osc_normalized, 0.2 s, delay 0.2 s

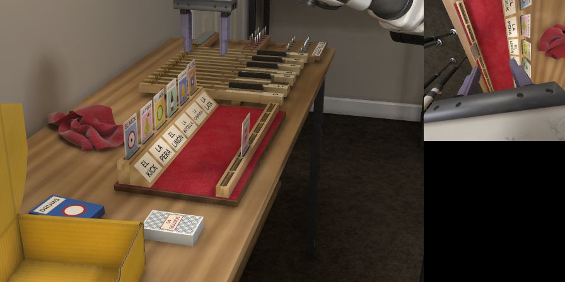R 631 -19 247, 1 0 -100, 98 -18 1, 60. Camera 481 1185 571, 11 -91 -39, -99 -11 -1

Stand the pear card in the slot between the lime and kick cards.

[0.000, 0.000, 0.000, 0.000, 0.000, 0.000, -0.09]
